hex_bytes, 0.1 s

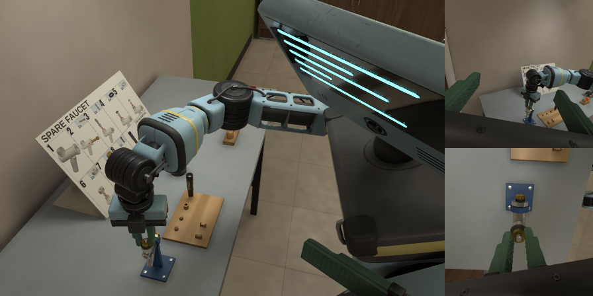R -167 637 475, 0 100 0, 100 0 2, 18. L 44 257 141, -71 7 70, 70 14 70, 110. Base. Camera 795, 0 62 79, 100 -1 0

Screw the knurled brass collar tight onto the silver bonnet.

8008008048018018B5E4A800800800800800800000800800800
